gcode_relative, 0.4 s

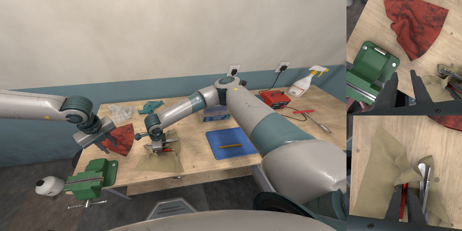R 445 30 925, 0 0 -100, 100 1 0, 14. L 425 251 1061, 0 0 -100, 65 -76 0, 32. Base. Head -8 48. Camera 134 -9 1577, 66 -9 -75, -14 -99 0

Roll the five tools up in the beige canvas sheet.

T1 G91 G1 X0.1 Y0.0 Z0.5 A-0.1 B0.1 C0.0 S28.6
